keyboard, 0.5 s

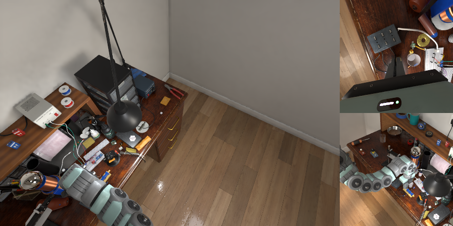R -399 946 102, -3 100 -5, -85 0 53, 4. Base. Camera 979, 0 86 51, 100 0 0

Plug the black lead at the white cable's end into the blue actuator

> f5 x4
